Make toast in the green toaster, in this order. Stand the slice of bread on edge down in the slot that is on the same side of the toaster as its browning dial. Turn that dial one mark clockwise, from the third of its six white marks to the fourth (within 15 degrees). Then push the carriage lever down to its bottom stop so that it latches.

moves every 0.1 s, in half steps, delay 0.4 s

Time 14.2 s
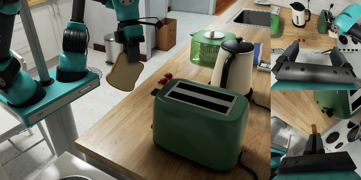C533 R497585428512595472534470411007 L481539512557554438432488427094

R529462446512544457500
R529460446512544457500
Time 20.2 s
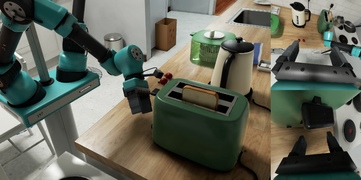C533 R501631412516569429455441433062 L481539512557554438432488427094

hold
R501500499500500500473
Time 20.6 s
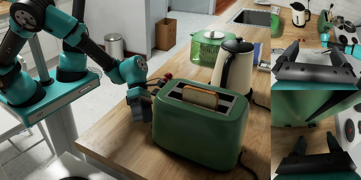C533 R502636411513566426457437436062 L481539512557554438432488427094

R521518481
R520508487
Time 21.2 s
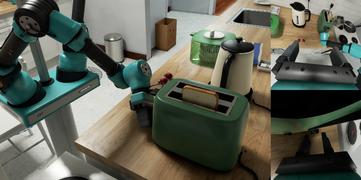C533 R506640408512566426457437436035 L481539512557554438432488427094

hold
hold
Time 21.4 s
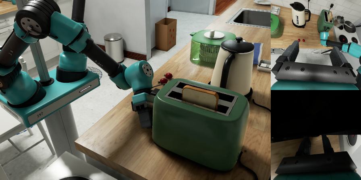C533 R506640407512566426457437436035 L481539512557554438432488427094

hold
hold
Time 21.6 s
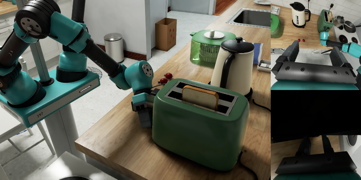C533 R506640407512566426457437436034 L481539512557554438432488427094

hold
R501502501501498499500
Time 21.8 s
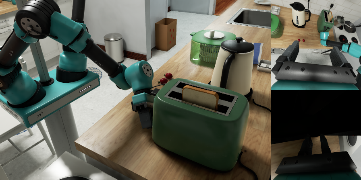C533 R506639407512566426457437436023 L481539512557554438432488427094

R503502503509498495500
R503502503517500489500
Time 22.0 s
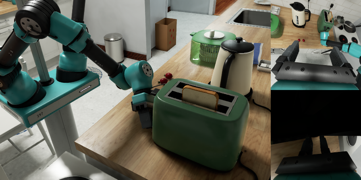C533 R506639407512566426457437436023 L481539512557554438432488427094

R503504503526500484500
R504504504529498481500
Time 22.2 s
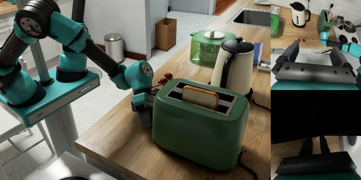C533 R506639407513566426457437436023 L481539512557554438432488427094

R504504504531498480500
R504504504532498479500
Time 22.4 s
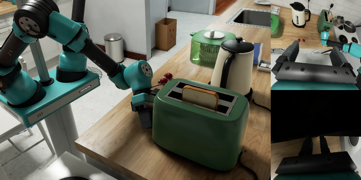C533 R506640407515570430454443432023 L481539512557554438432488427094

R504504504532498479500
R504502504532498479500
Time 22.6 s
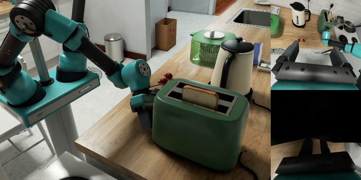C533 R507640407520576438450454427023 L481539512557554438432488427094

R504502504532498479500
R504502504532498479500
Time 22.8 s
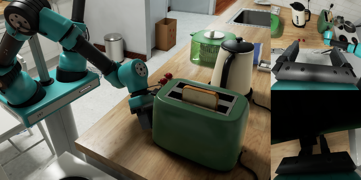C533 R507640408527581448447467422023 L481539512557554438432488427094

R504502504531498480500
R504502504531498480500
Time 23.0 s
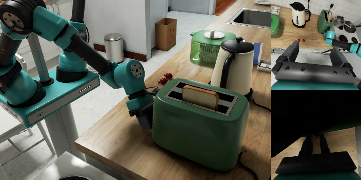C533 R507640408533584457445481419023 L481539512557554438432488427094

R504502504523498484500
R503502503516498488500
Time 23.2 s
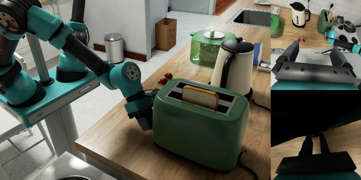C533 R507640408540586468444495417023 L481539512557554438432488427094

hold
hold
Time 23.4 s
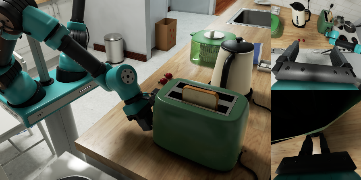C533 R507640409547585478444510418023 L481539512557554438432488427094

R501502501500498500500
hold
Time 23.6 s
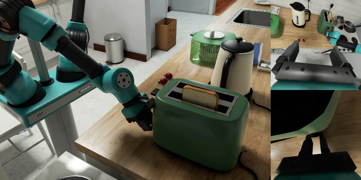C533 R508640409551584483445518419023 L481539512557554438432488427094

R501502501500498500510
R501502501500498500509
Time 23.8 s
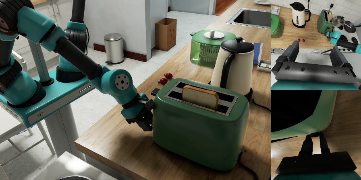C533 R508640409552584484445519419023 L481539512557554438432488427094

hold
hold
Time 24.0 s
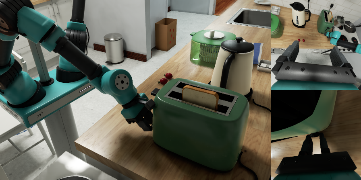C533 R508640409552584484445519419023 L481539512557554438432488427094

R496500501
R480496513
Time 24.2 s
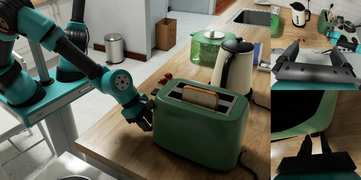C533 R508640409552584485445519418032 L481539512557554438432488427094

R462488527500500500468
R462460532497500503500
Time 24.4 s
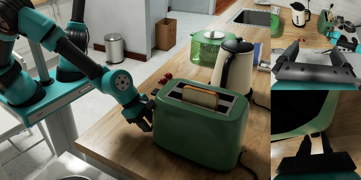C533 R508640409552584485446519418032 L481539512557554438432488427094

R475430532491500505500
R492408527488500508500
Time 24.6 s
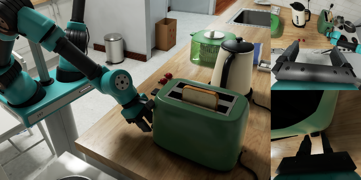C533 R506640410552584485446519418032 L481539512557554438432488427094

R502402520490500509500
R509398522488500511500
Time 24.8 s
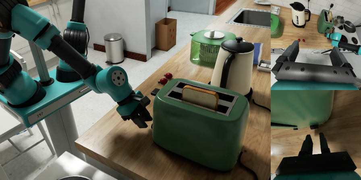C533 R502636414551584484445518418014 L481539512557554438432488427094

R513400518487500509500
R524416505490500507500
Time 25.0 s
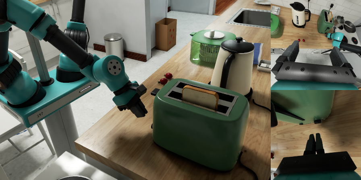C533 R501627416549585480445513418000 L481539512557554438432488427094

R536440492493500507500
R540470482496500504500
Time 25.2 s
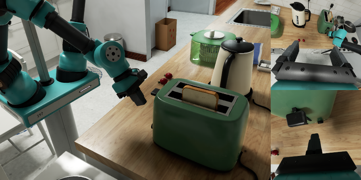C533 R501616418546586477445507417000 L481539512557554438432488427094

R536492480
R522520485
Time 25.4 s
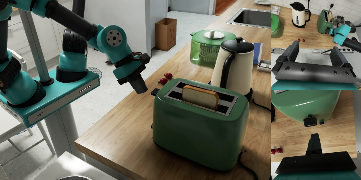C533 R504606419544586473445503417000 L481539512557554438432488427094

R507538496
R501550499
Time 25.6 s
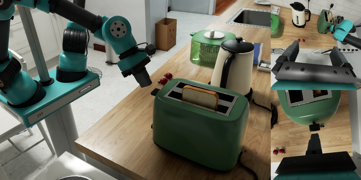C533 R508602417543586472445500417000 L481539512557554438432488427094

R500552500
R500556500
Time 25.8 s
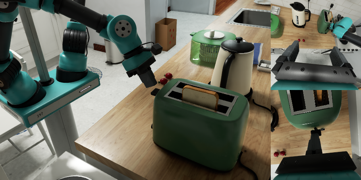C533 R511604416543586472445500417000 L481539512557554438432488427094

R500556500
R501548499
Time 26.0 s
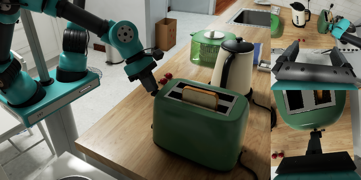C533 R511609416543586472445500417000 L481539512557554438432488427094

R501540499
R500530500
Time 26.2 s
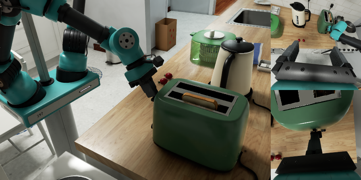C533 R511615416543586471445500417000 L481539512557554438432488427094

R499524501
R500514500
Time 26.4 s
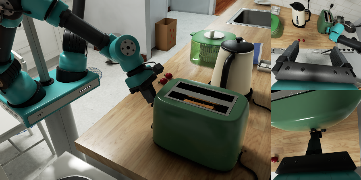C533 R511621416543586471445500417000 L481539512557554438432488427094

hold
hold
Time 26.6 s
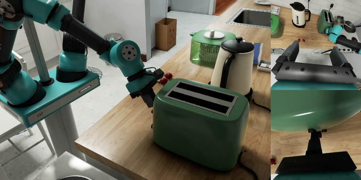C533 R511624416543586472445500417000 L481539512557554438432488427094

R486486508500500500540
R469464520500500500540
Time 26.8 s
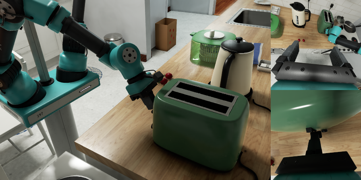C533 R511625416543586471445500417000 L481539512557554438432488427094

R449446533500500500540
R433442545501500501540
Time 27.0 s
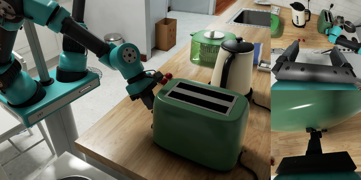C533 R511625416543586471445500417000 L481539512557554438432488427094

R426440549500500500540
R427444551500500500533
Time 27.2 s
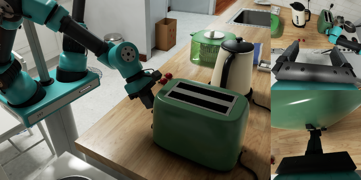C533 R507621418543585471445500417009 L481539512557554438432488427094

R442458537
R458468528
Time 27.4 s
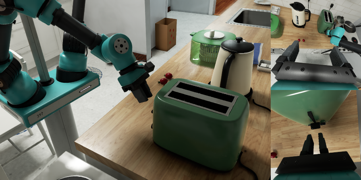C533 R501615422543586471445500417027 L481539512557554438432488427094

R480484513
R494494505
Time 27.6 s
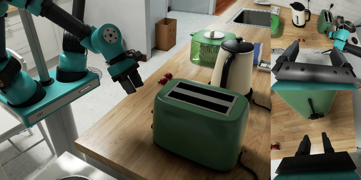C533 R493609428543585471445500417045 L481539512557554438432488427094

hold
hold
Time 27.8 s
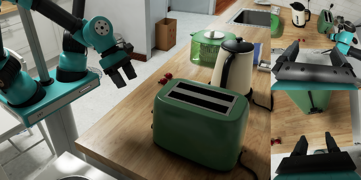C533 R488605431543585471445500417060 L481539512557554438432488427094

hold
hold
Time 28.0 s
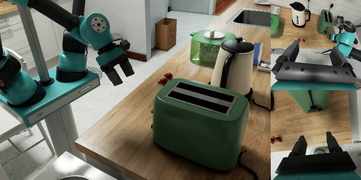C533 R487605431543586471445500417060 L481539512557554438432488427094

hold
hold
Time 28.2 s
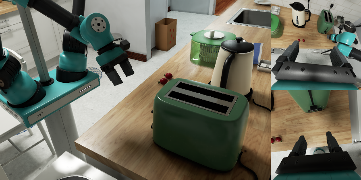C533 R487605431543586471445500417060 L481539512557554438432488427094

hold
hold
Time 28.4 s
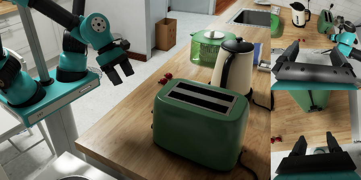C533 R487605431543586471445500417060 L481539512557554438432488427094

hold
hold
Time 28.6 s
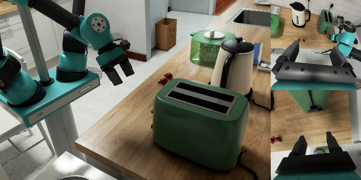C533 R487605431543586471445500417060 L481539512557554438432488427094

hold
hold
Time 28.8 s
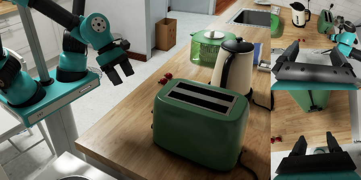C533 R487605431543586471445500417060 L481539512557554438432488427094

hold
hold
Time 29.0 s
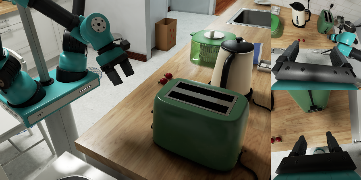C533 R487605431543586471445500417060 L481539512557554438432488427094

hold
hold
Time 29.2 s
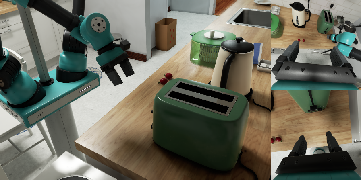C533 R487605431543586471445500417060 L481539512557554438432488427094

hold
hold
